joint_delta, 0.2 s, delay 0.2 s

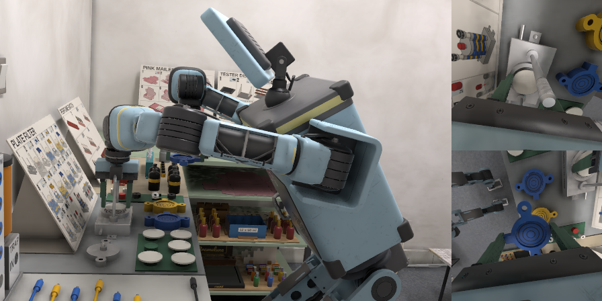R joints 140 36 -85 126 -69 94 1, 367 -120 182, 0 0 -100, 100 1 0, 90. L joints 133 4 -105 72 -75 80 -24, 555 -22 65, 0 0 -100, -100 0 0, 55. Torso joints 334. Base. Camera 467 1206 484, -16 -97 -20, -99 14 9

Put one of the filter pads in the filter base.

R500500500500500500500490 L493498496497494493498515 B500500500
